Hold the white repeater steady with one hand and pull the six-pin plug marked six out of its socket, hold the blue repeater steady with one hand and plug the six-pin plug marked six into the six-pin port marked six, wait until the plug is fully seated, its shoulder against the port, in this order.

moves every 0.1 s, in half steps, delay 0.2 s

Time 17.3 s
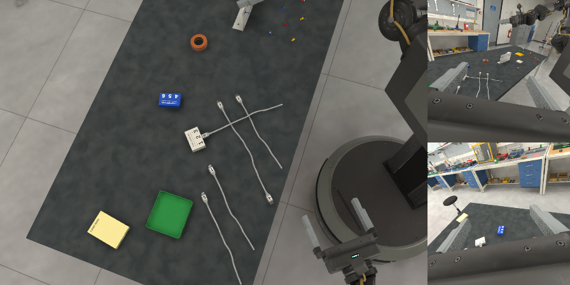C569 R495734447406529480481505598110e604679494 L545751307468507594595507532110e622777222

hold
R496506504498500498500e496512510
R492516510496502496500e493530524
R481536525492504494500e481544535
R469554539488508490497e469548535
R459576545486510484500
R455590545483510482500
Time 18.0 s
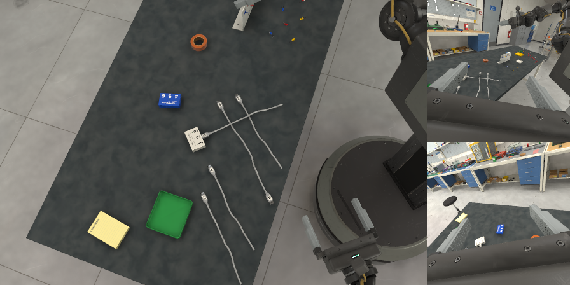C569 R492739451407532481484511598107e601686499 L546751306468507594595507532110e622777223

R453600535483508480500
R455606523483506478497
R456610507485502476500
R460612493487500476500
R461612477489498476500
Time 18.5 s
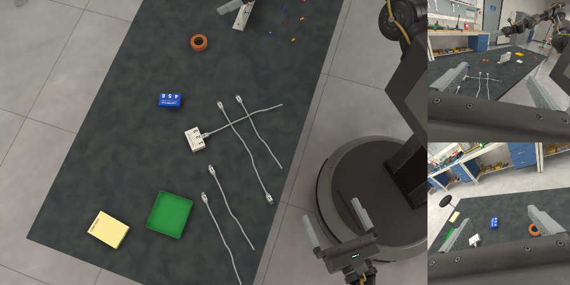C569 R480766458414546480493528596104e585700506 L545751307468507594595507532110e622777222

R463610465491496474500
R467606453491494474500
R468604445493492476496
R472600435495490476500
R476594427499488476500
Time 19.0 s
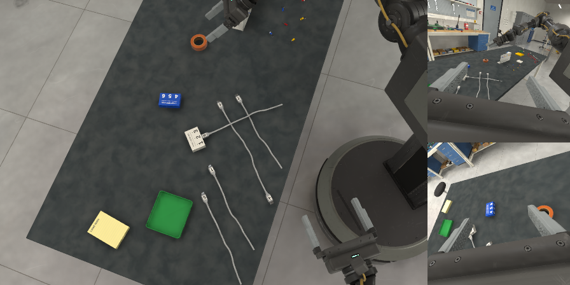C569 R472790450424560473495535593104e566719507 L545751307468507594595507532110e622777222

R480586419501486476500
R482580414503486476500
R483574408505484476500
R485566400507480478500
R489554394511478478500
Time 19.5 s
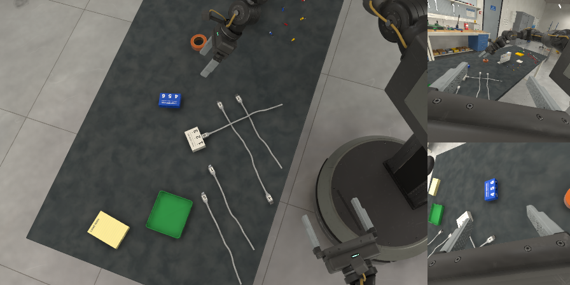C569 R466811431441573466492536593100e549755500 L545751307468507594595507532110e622777223

R491542388517478479500
R493528386521476481500e403532381
R493518388524476483500e405492383
R493510396528476485500e409466381
R493504404532478487500e416456376
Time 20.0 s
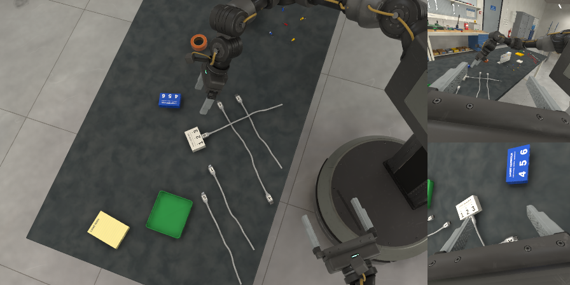C569 R464821402463587469477524594100e528770474 L545751306468507594595507532110e622777222

R492500416532478491500e428450378
R492498428532482495500e443446388
R492500446526486499500e461454413
R495498464518492499500e476466439
R497500482510494500500e487478464
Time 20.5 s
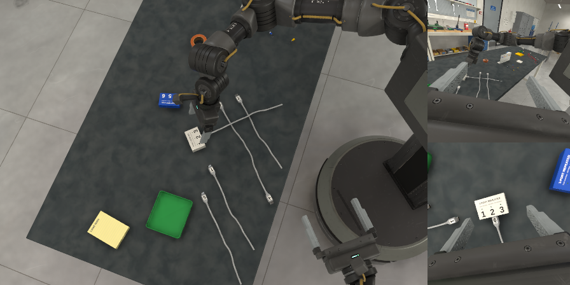C569 R462821385471594484464504593100e512759447 L545751306468507594595506532110e622777223

Re494490484
hold
hold
R500498500
R500500500500500500497
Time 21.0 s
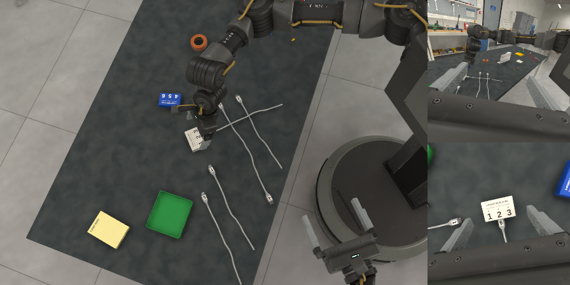C569 R461821382472595488462500592100e510756442 L545751306468507594595506532110e621777222

R496506498
R494514496e500498496
R490526494500500500495e498494492
R488532492500500500490e498492492
R486536494e498496490
R486534494e498498488
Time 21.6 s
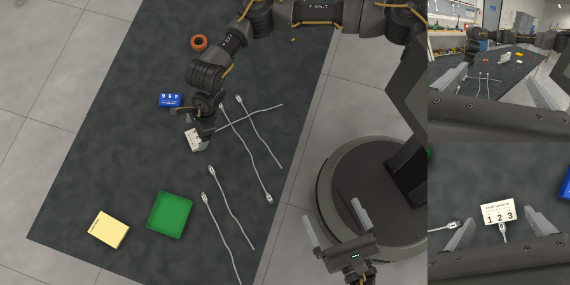C569 R459825382472595488462500592087e510755441 L545751307468507594595507532110e622777223

R490530496e500502494
R494524496500500502497
R498516498
R498510498
hold
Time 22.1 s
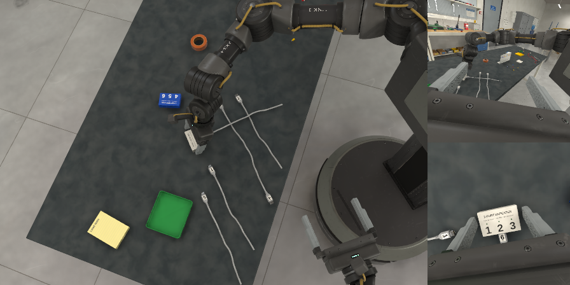C569 R457832381471595488462500592084e509756438 L545751306468507594595507532110e622777222

R500502500
R500500500500500500460
R500500500500500500460
R500500500500500500460
R500500500500500500490
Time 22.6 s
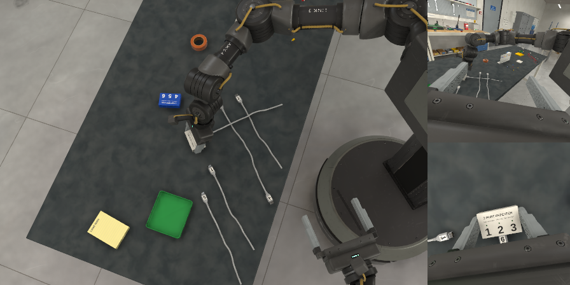C569 R457833380471595488462500592069e509756438 L545751306468507594595507532110e622777223

R500500500500500500490
R500500500498500500490
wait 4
R500486500500502500500 L494502506498496500479
R500468500 L486504514496490500460
R500438498498504498500e494456500 L473508529490482498460
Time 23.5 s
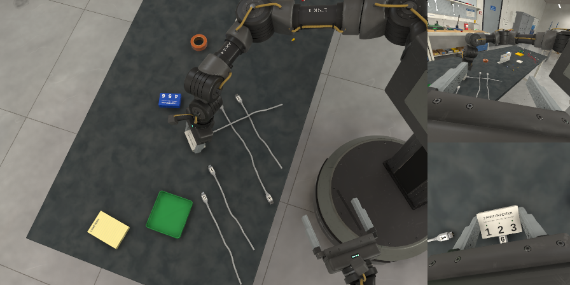C569 R457833381471595488462500592069e509756439 L545751306468507594594507532110e621777223

R502414496496506496500e494430504 L461512539486474496460
R504394494494512494500e494404502 L451514545484468496460
R508384492492516494500 L445516550482464499500
R512382484490522490500e502392490 L443518552482462497500
R515386476488526488500e505388482 L444518554482462497500
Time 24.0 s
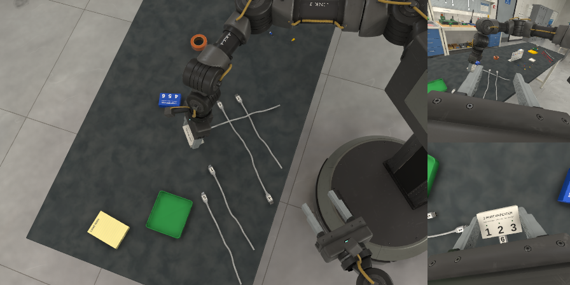C569 R458812379473595486469505595069e508740439 L535754316448518584586509551040e613776226

R519394467486530486500e509392476 L443518552482462497500
R525404457484534486500e513410478 L443518552480460497500
R529420449484536486500e513424472 L443518550480460497500
R532434443484536484500e511444470 L445516552480460497500
R536450437484534484500e507464470 L447518550480462497500
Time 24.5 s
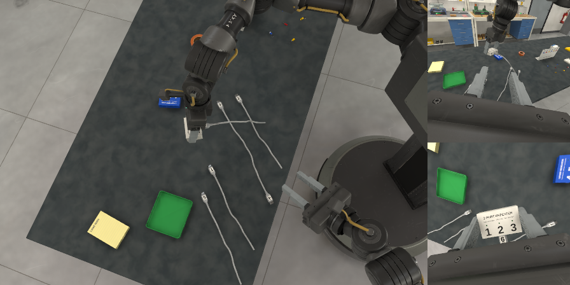C569 R462788371478596481495519598069e511717435 L522759328426531560566517573040e593769238

R538460431482534485500e507468470 L445516550480462497500
R538470431484532486500 L445516550480462497500e411394599
R536478437486530488500 L447516550480462497500e417370606
R529486449488522492500 L447516542484468498500e441374596
R519492465492514494500 L447518534488474498497e456402585
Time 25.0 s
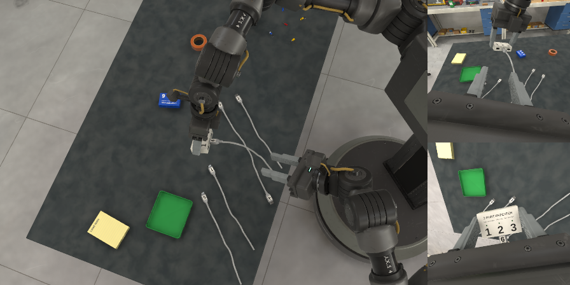C569 R471779355483595473525530592069e512710427 L509763340413540530542528586040e572750259

R509496482496508496500 L447522522492484498500e474452555
L446520514496490498495e485490534
L450526507e496518516
L454524505
L464518505
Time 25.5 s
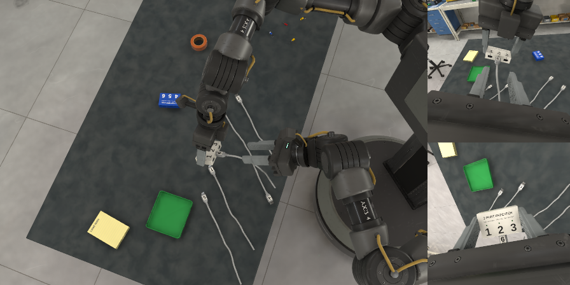C569 R474778350483594471532533589069e512710425 L497767346411542516531533589035e566739272

L478510505
L490504502
hold
hold
hold
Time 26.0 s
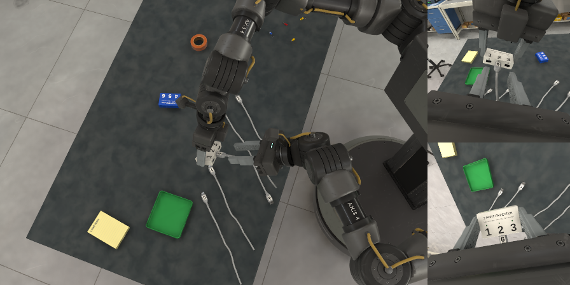C569 R474778350483594471532533589069e512710425 L491770347411543516531533589035e566741273

hold
L498502500500500500497
L492504500500502500495
L484508500
L478510503500504500496
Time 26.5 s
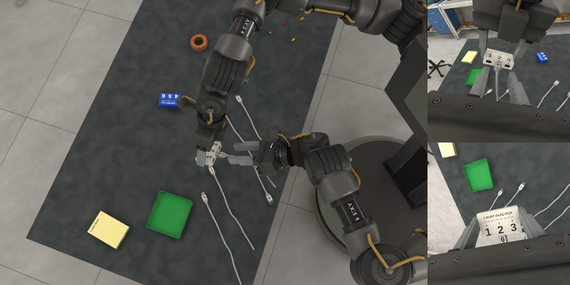C569 R474778350483594471532533589069e512710425 L490771347411543516532533589031e566741272

L474512503
L472512503
L476510503500502500500
L480508503
L488506502
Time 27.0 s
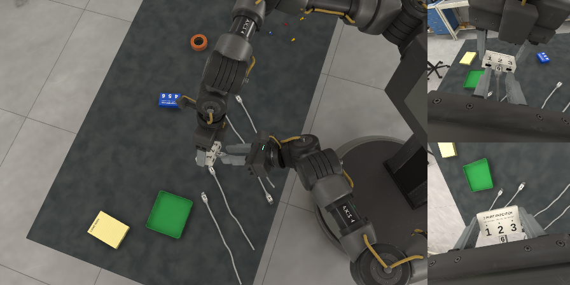C569 R473778350483594471532533589069e512710425 L485773348411543517533533588027e566742273

L494502502
L498500502
hold
hold
L500500500500500500473
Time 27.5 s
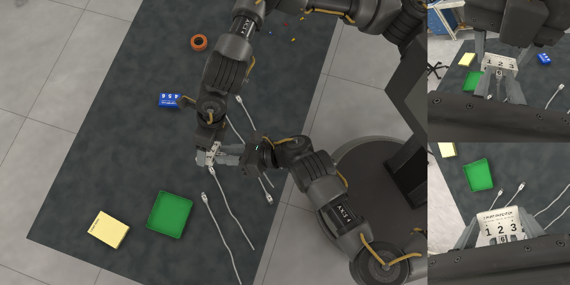C569 R473778350483594471532533589069e512710425 L482774348411543518534533588027e566743274

hold
hold
hold
hold
hold
L504498498
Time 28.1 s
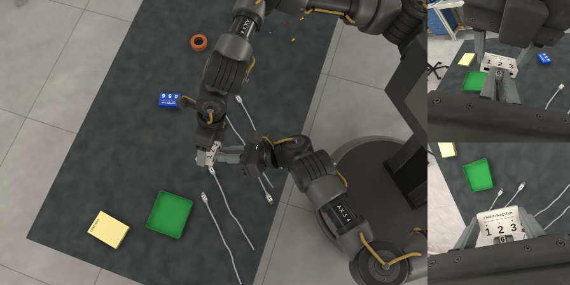C569 R473778350483594471532533589069e512710425 L482774348411543518534533588014e566743274

L506498498
L512496498
L516496496
L520494495
R494502504 L526494493
L530492493
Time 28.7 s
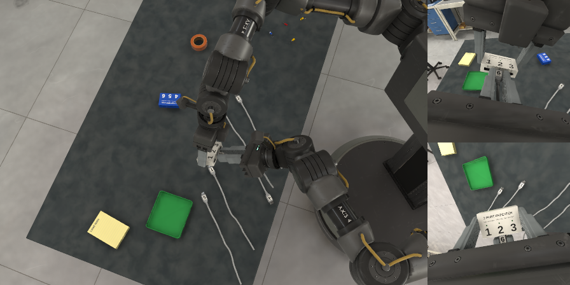C569 R474777350485594470532533589069e512710425 L484774348411542518534533588014e566743273

L528492491
L522494493
L516496496
L508498498
hold
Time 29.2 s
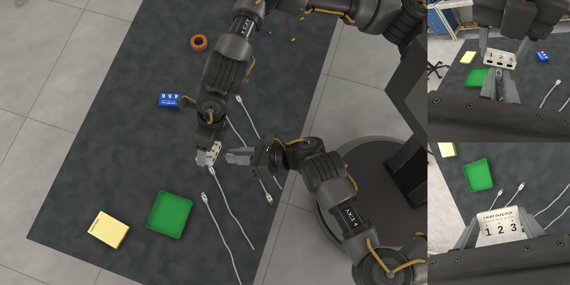C569 R474778350483594471532533589069e512710425 L490772346411543518534533588014e567742270

L502500500
hold
hold
hold
hold
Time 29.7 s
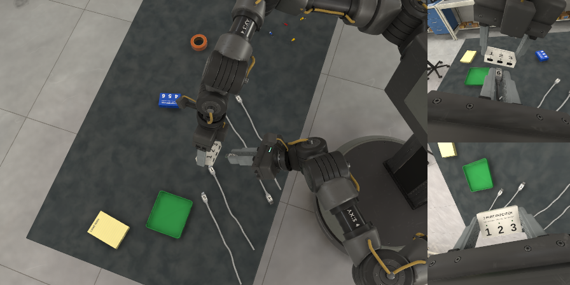C569 R474778350483594471532533589069e512710425 L490772346411543518534533588014e567742270

hold
hold
hold
hold
hold
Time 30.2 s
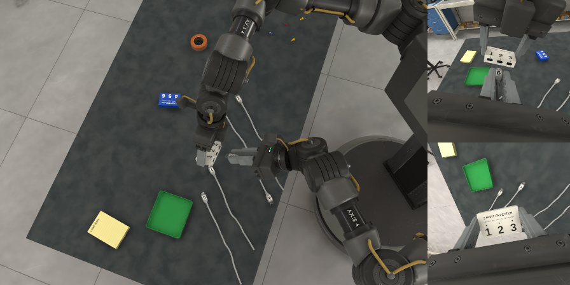C569 R474778350483594471532533589069e512710425 L490772346411543518534533588014e567742270

hold
R498500506502496502500
R494504512504492504500
R487508526508484506500
R481514537510478508500
R475524545514470512500
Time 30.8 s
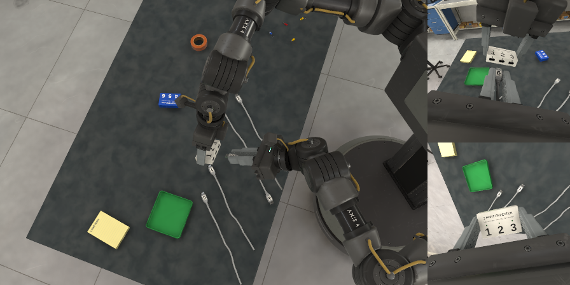C569 R472779353483595473527531591069e512710426 L490772346411543518534533588014e567742270

R473534551516468514500
R472548553516466514500
R472558553516466514500
R472572553516466514500
R472582553516466514500
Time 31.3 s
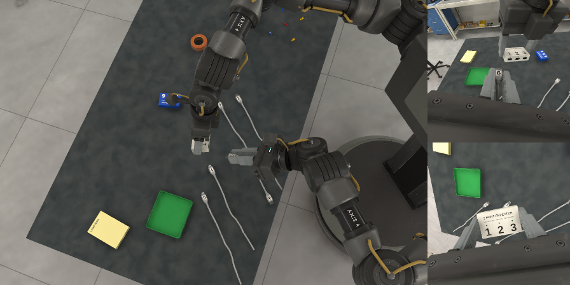C569 R466788364480596480499520598069e511713430 L490772346411543518534533588014e567742270

R473594551516468514500
R473598549516468514500e492540514
R477602543514472512500
R479600537512476512500
R487594528508482508500
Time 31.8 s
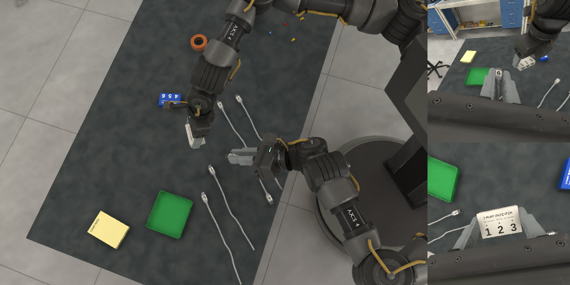C569 R459810376474596487471506595069e509723434 L490772346411543518534533588014e567742270

R491582520504488506500
R494564510502494504500
R498548502
R502534498
R502526500500500500500
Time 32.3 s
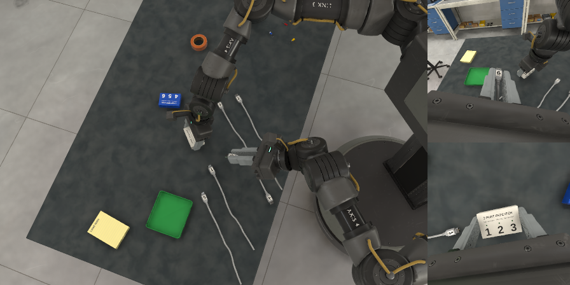C569 R457830381471595488462500592069e508734434 L490772346411543518534533588014e567742270

R502518500
R500510500500500500523
R500504500
hold
hold
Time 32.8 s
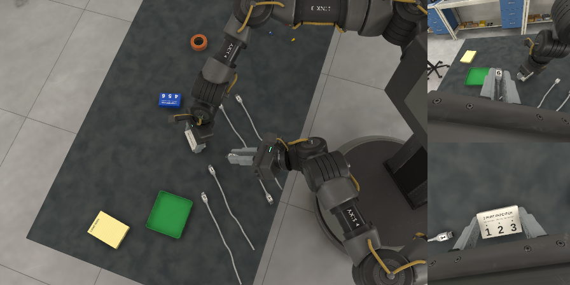C569 R457833381471595488462500592069e507737433 L490772346411543518534533588014e567742270

hold
hold
hold
hold
hold
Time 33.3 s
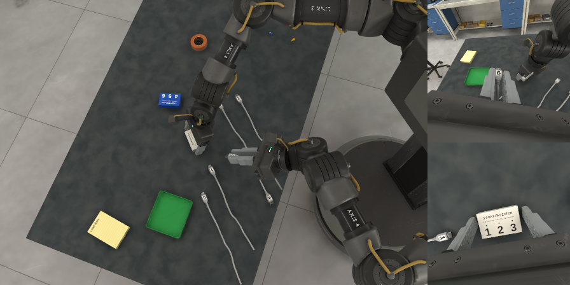C569 R457833381471595488462500592092e507737433 L490772346411543518534533588014e567742270

hold
R502486500
R504472502
R506450510500502502500
R507438520498506504492
R499442538498514508500e511460542
R490456554498520512485
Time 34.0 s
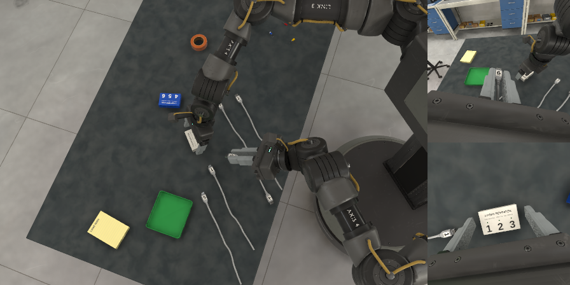C569 R458827382470595489462499593092e508732437 L490772346411543518534533588014e567742270

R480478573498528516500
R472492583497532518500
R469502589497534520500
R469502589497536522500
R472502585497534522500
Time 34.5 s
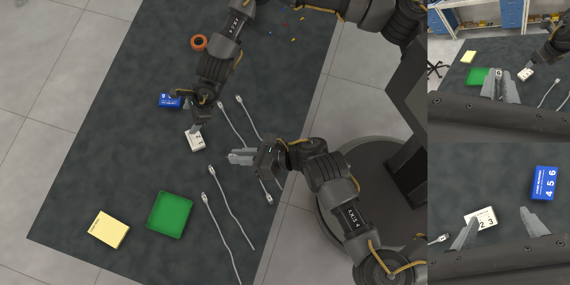C569 R453820399456590495485498599077e512729450 L490772346411543518534533588014e567742270

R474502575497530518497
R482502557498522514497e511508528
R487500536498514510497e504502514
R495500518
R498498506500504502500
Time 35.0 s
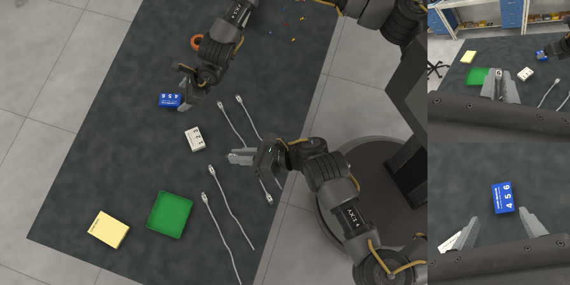C569 R448820415444583504507500600074e515732459 L490772346411543518534533588014e567742270

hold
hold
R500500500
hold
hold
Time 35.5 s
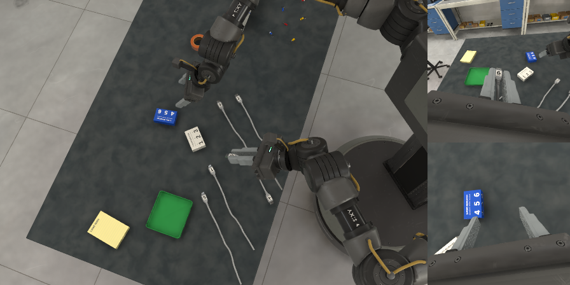C569 R447820416443582505509500600074e515732459 L490772346411543518534533588014e567742270

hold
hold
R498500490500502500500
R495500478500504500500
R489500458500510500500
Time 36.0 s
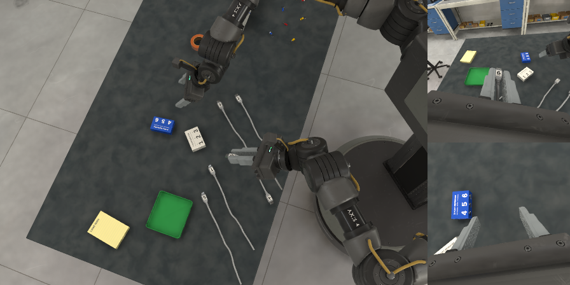C569 R447820416443582505509500600074e515732459 L490772346411543518534533588014e567742270

R484500442500514500500
R480504431500516500500
R478510433500516500494
R476522447500514500500
R475532465500510500489
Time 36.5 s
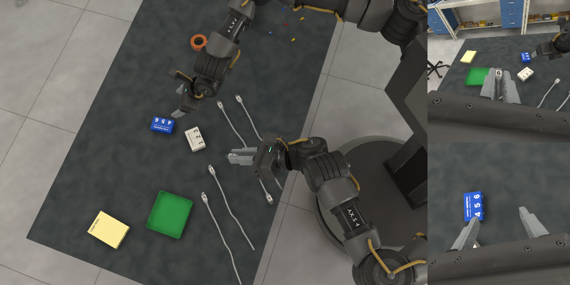C569 R444821404444582510518500598074e509734442 L490772346411543518534533588014e567742270

R478538485500506500500
R480540497500502502497
R484534504
R488526504
R488530506
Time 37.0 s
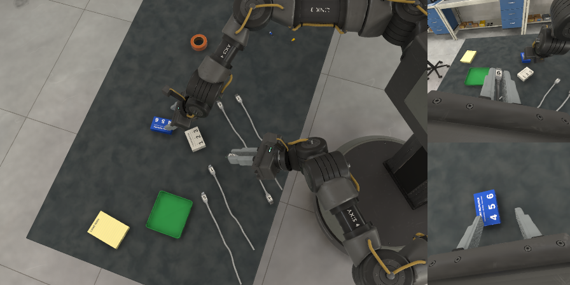C569 R439828398444582514525500597060e507740433 L490772346411543518534533588014e567742270

R486532506502500498460
R486532506504502496460
R491532518506502496460
R495532526508504496468
R497534524
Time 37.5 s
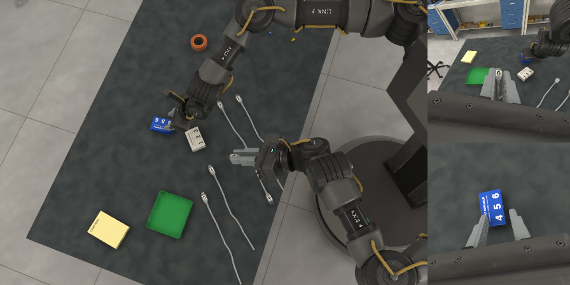C569 R437828395443581511523503597027e507741432 L491772345411542518533533588014e567742270

hold
R497534520
R497534518
hold
hold
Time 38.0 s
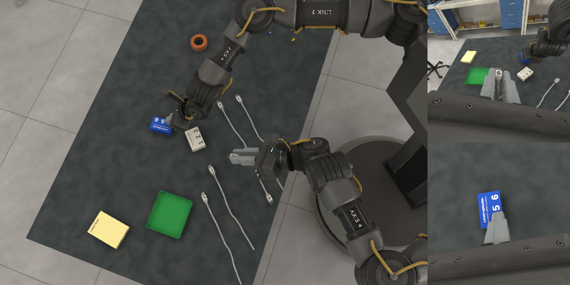C569 R437828397443581512524502597000e507741432 L491772345411542518534533588014e567742270

hold
hold
R498510510502500498500
R502490500500500500517e500484502
R504480494e498476494
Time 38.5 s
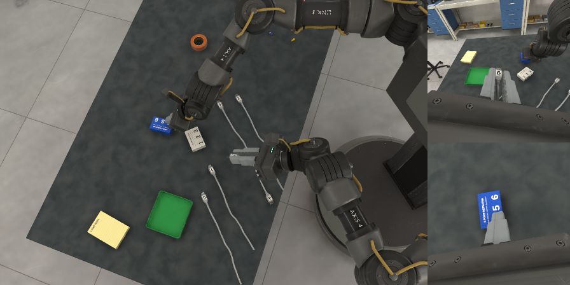C569 R437828397443581512524502597000e507741432 L491772345411542518534533588014e567742270

R506474488502502498540e500478484
R510476484502504498540 L504496498
R509482482502506498540 L504498496
R505490482502506498538 L500502498
R504494486502504498534
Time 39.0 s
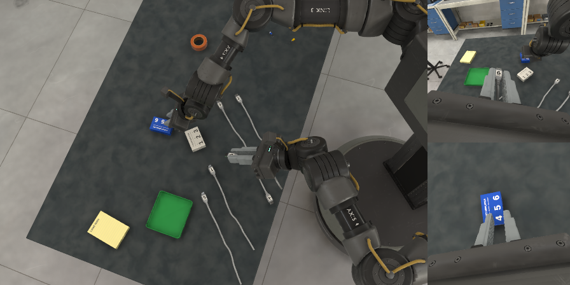C569 R438824395443581513526502597034e507737429 L490772346411543518534533588014e567742270

R506494492502504498500
R506494492
hold
hold
hold
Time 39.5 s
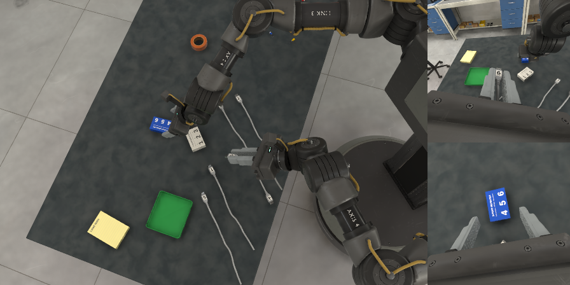C569 R439822392445582516529500596075e507736426 L490772346411543518534533588014e567742270

hold
hold
R498504500500500500497
R496512502500500500492
R490520504
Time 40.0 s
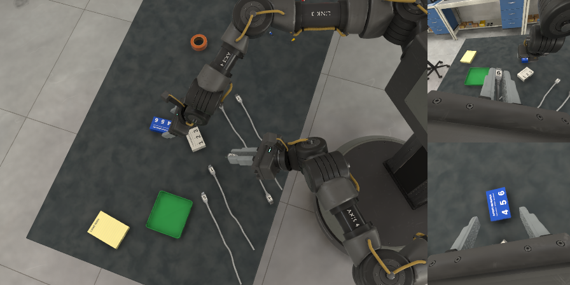C569 R439822392445582516529500596075e507736425 L490772346411543518534533588014e567742270

R488526504500500500495
R486530504
R486532504
R486526504
R490520502500500500497
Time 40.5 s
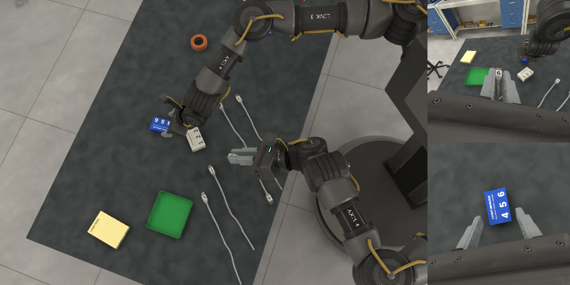C569 R437828393445582516529500596062e506741424 L490772346411543518534533588014e567742270

R494514502
R496508502
R498504502
hold
hold
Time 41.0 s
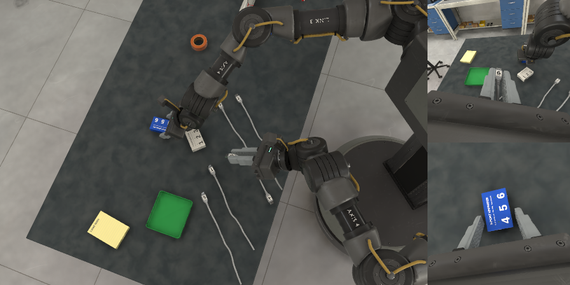C569 R435832393445582516529500596059e507744423 L490772346411543518534533588014e567742270

R500500500500500502460
R500500500500500502460
R500500500500500500460
hold
R502500500502500500460
R502500500502500500490
